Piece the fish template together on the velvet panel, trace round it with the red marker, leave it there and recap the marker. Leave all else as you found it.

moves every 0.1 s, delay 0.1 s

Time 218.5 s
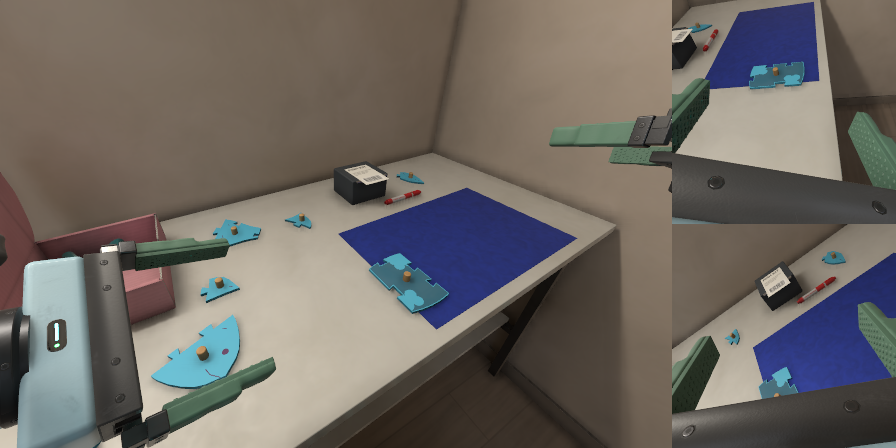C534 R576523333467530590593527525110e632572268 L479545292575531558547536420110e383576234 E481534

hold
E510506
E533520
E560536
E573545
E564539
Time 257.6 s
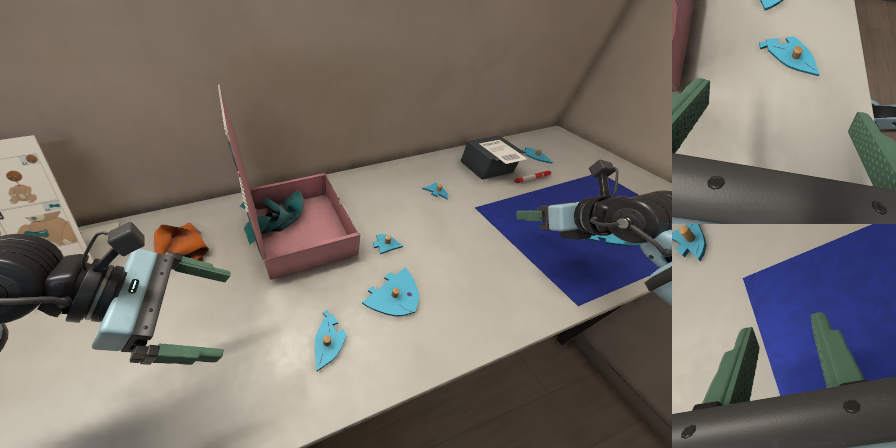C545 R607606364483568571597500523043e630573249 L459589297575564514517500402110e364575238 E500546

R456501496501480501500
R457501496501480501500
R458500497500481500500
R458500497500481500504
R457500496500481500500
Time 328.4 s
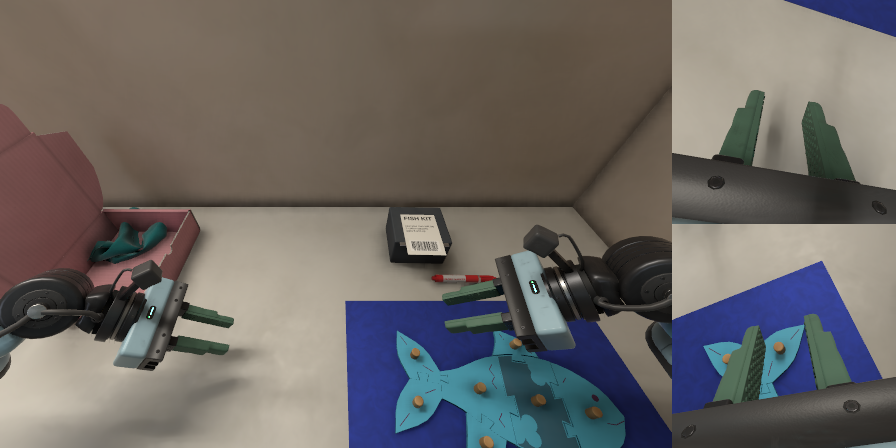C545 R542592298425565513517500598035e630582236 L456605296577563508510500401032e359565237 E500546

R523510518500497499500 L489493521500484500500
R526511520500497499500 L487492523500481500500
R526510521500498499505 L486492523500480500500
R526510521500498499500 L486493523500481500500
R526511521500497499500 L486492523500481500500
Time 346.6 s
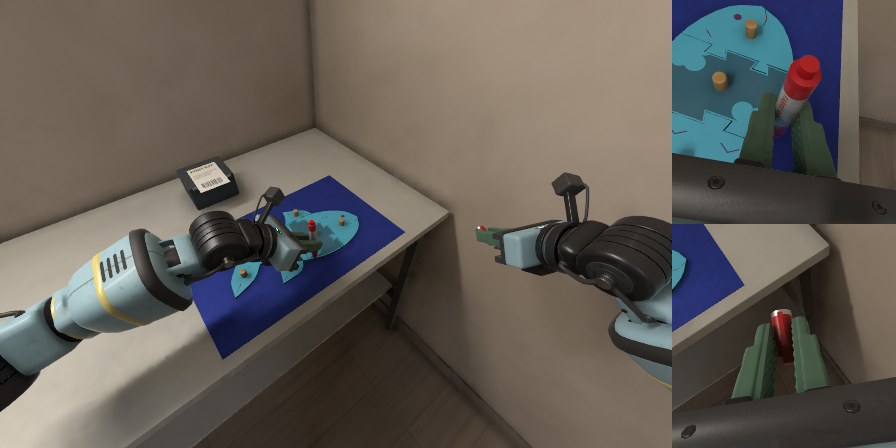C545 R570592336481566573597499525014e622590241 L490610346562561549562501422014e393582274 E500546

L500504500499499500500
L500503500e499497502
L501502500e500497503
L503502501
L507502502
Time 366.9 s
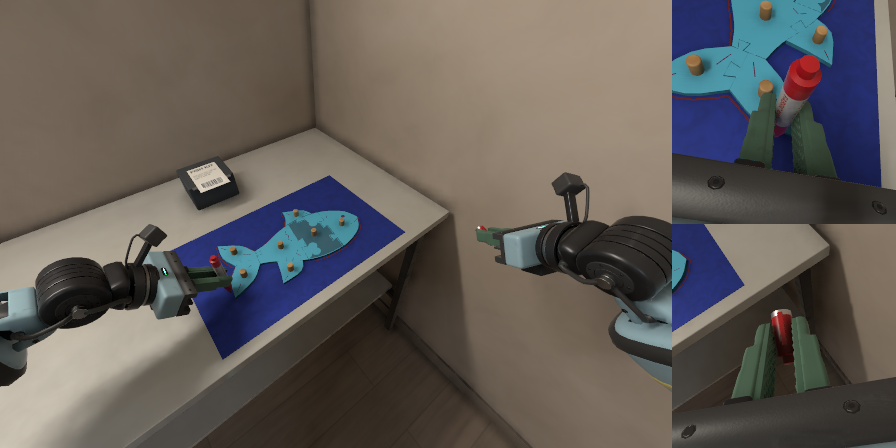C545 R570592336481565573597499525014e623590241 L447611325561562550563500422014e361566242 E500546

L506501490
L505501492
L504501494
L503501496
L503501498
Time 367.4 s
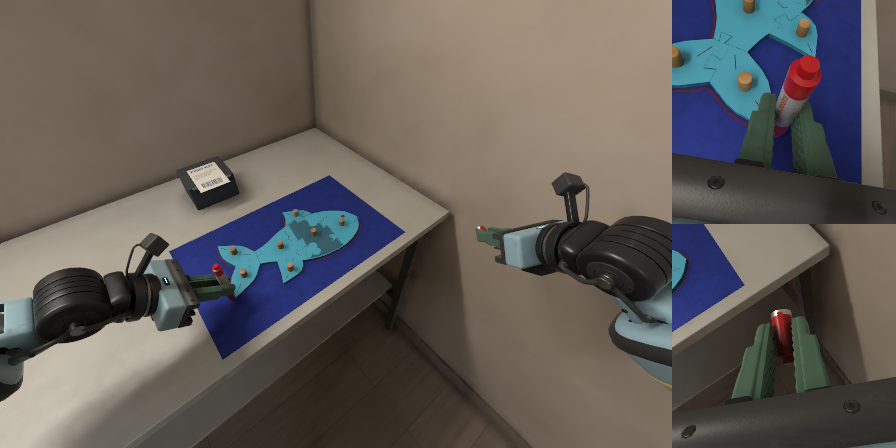C545 R570592336481565573597499525014e622590241 L449611321561562550563500422014e361566240 E500546

L504501500
L504501502
L504501504
L504501506
L505501508
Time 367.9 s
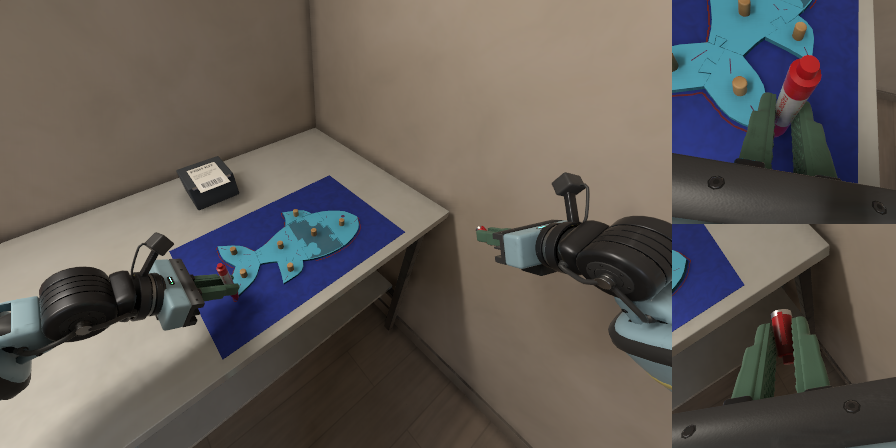C545 R570592336481565573597499525014e622590241 L451611322561562550563500422014e362568242 E500546

L507501510
L509501512
L509501513
L508501513
L507501512
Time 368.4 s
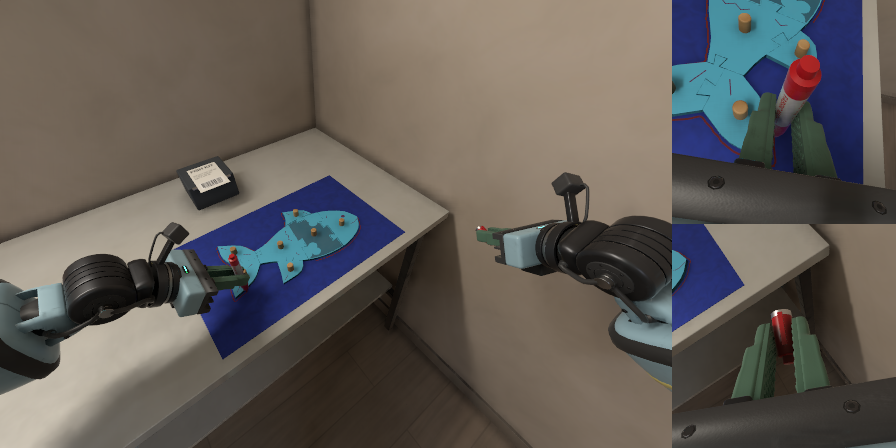C545 R570592336481566573597499525014e622590241 L455611328561562549563500422014e366573247 E500546

L506501511
L505501510
L505501510e505501509
L503501510
L502501510
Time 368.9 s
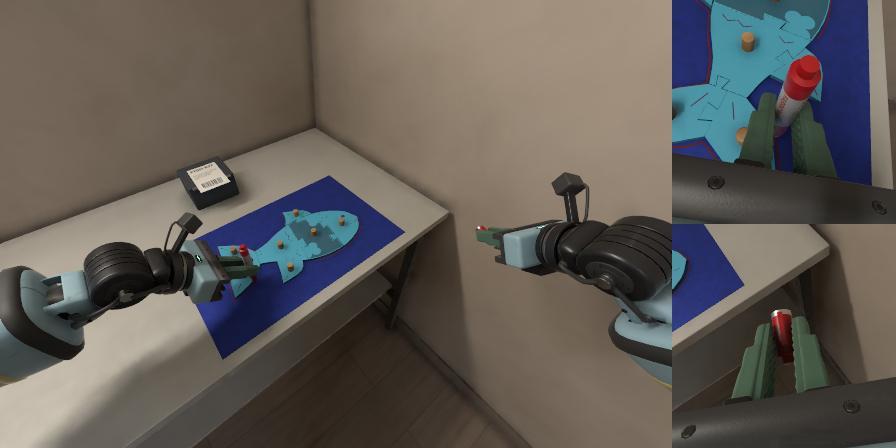C545 R570592336481565573597499525014e622590241 L458611333561562549563500422014e369574252 E500546

L502501510
L502501510
L501501511
L500501513
L500501513
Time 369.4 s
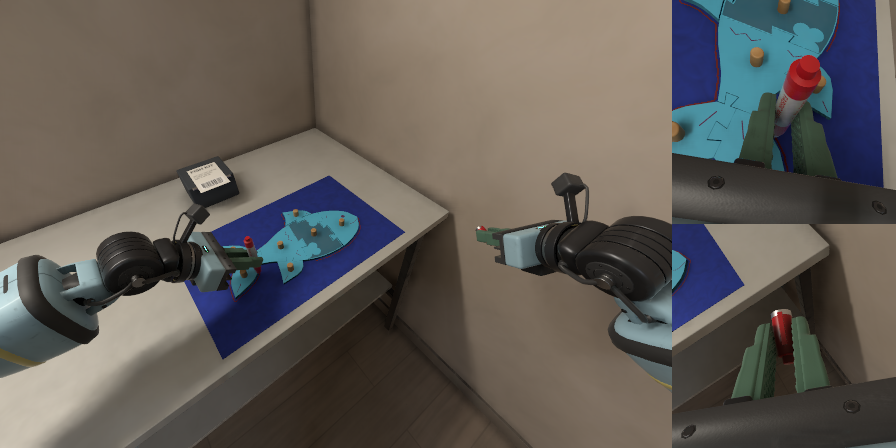C545 R570592336481565573597499525014e622590241 L459611339561562549563500422014e372576256 E500546

L501501512
L500501509
L500501506
hold
hold
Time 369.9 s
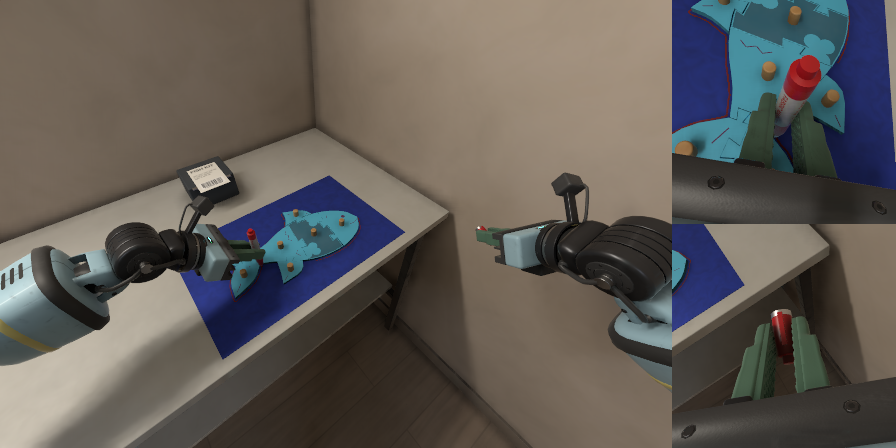C545 R570592336481565573597499525014e622590241 L460611342561562549563500422014e374576258 E500546

hold
L502501501
L504501502
L507501502
L510501502
L512501502
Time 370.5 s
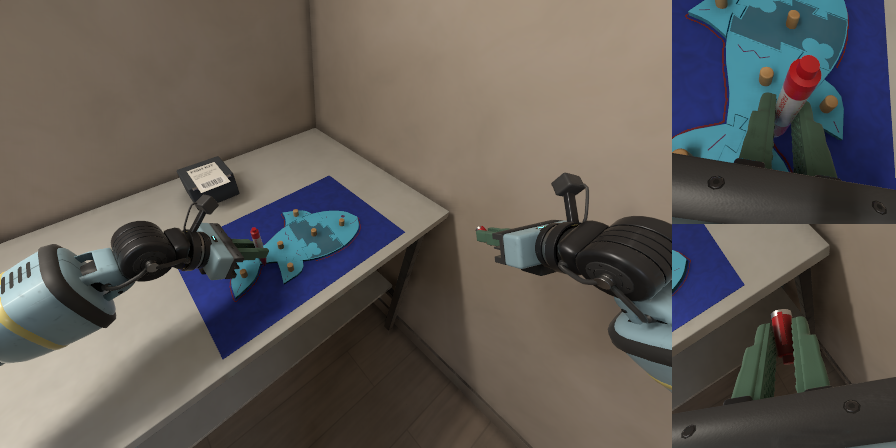C545 R570592336481566573597499525014e623590241 L462611343561562549563500422014e376578260 E500546

L512501502
L511501502
L508501501
L506501500
L504501498
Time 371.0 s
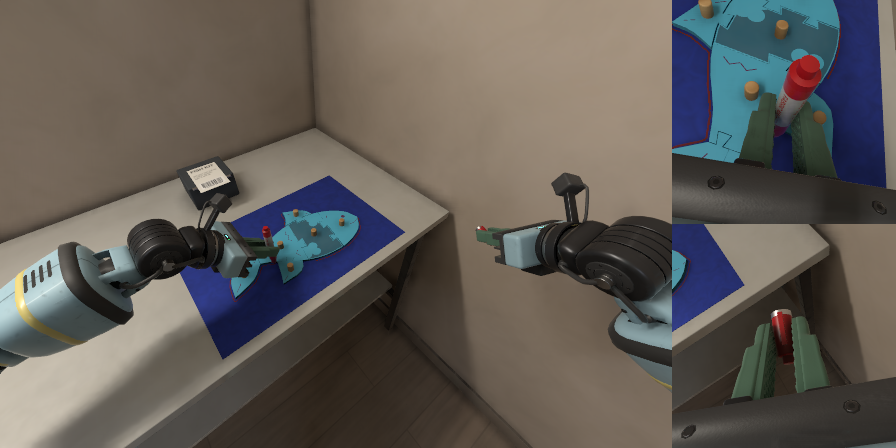C545 R570592336481565573597499525014e623590241 L467611344561562549563500422014e379579262 E500546

L503501496
L503501493
L504501490
L505501488
L505501487
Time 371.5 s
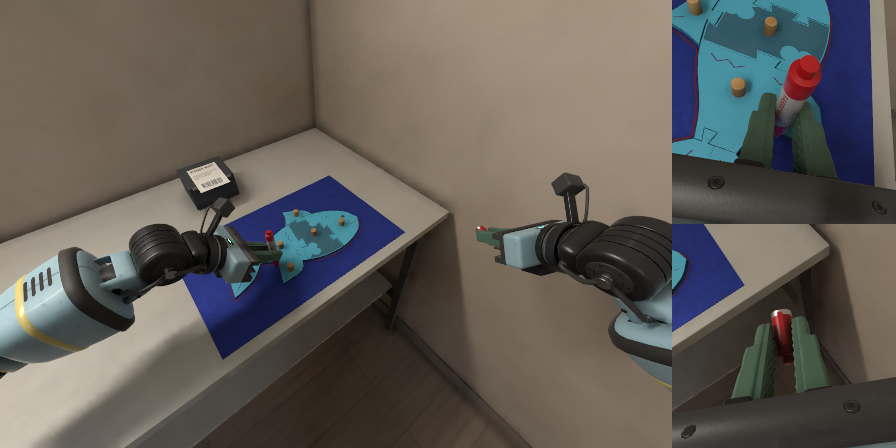C545 R570592336481565573597499525014e622590241 L469611340561562550563500422014e379580260 E500546

L505501487
L505501486
L505501485
L504501487
L504501488
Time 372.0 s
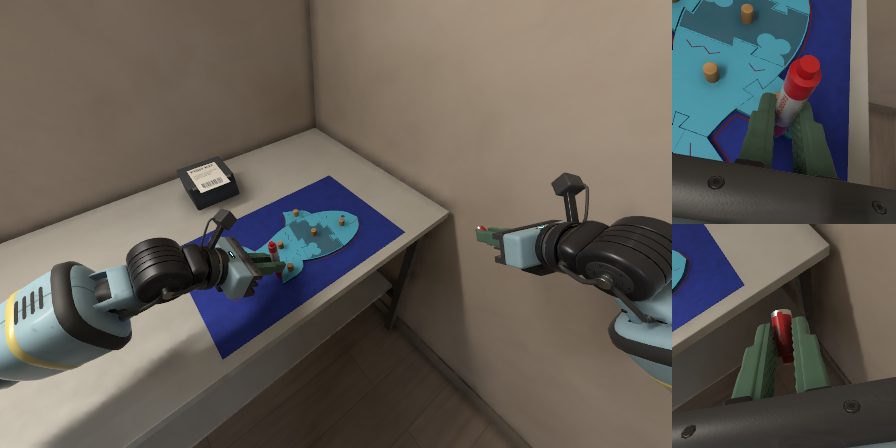C545 R570592336481565573597499525014e623590241 L472611333561562550563500422014e378582258 E500546

L503501490
L502501493e498498499
L503501496
L503501498
L504501499
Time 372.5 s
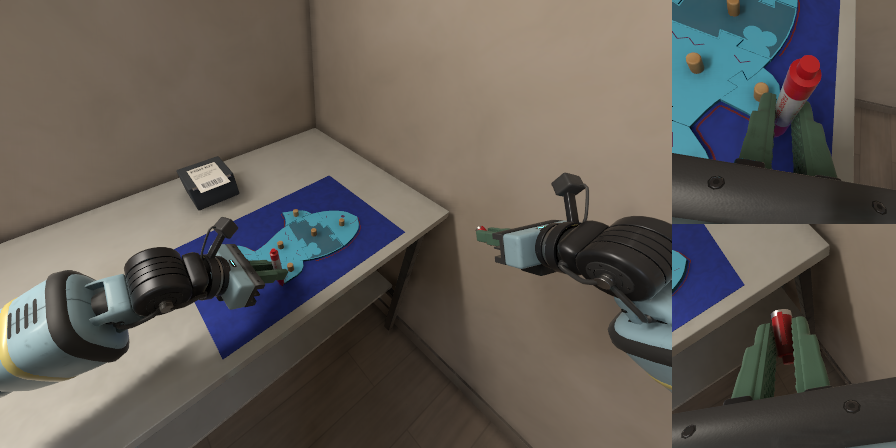C545 R570592336481566573597499525014e623590241 L473611330561562550563500422014e377582257 E500546

L504501501
L505501503
L506501505
L508501507
L510501509
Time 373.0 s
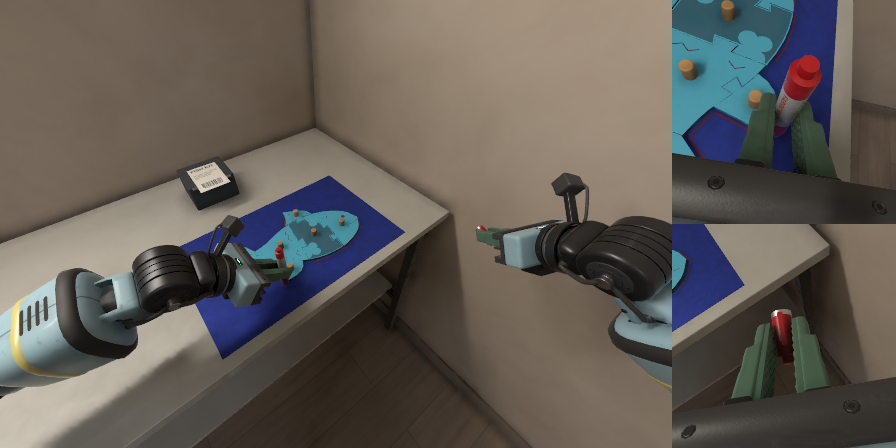C545 R570592336481566573597499525014e623590241 L476611331561562549563500422014e380583259 E500546

L511501509
L511501509
L510501508
L507501507
L506501507
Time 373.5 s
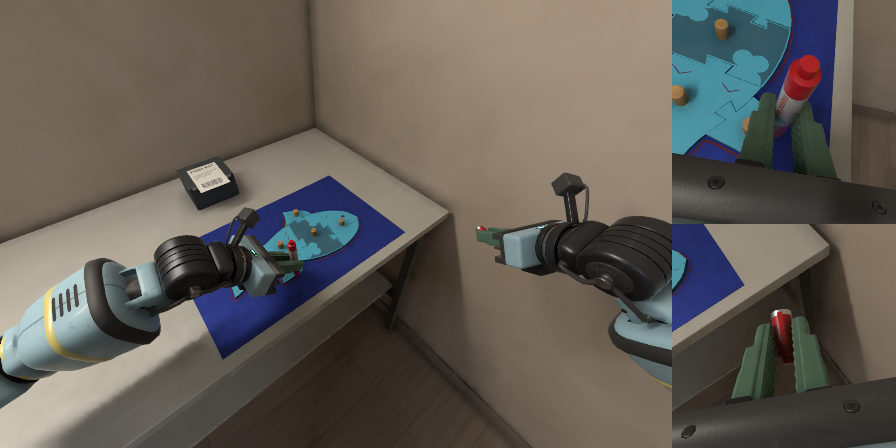C545 R570592336481566573597499525014e622590241 L481611336561562549563500422014e385585264 E500546

L506501508
L505501508
L504501507
L502501508
L502501509
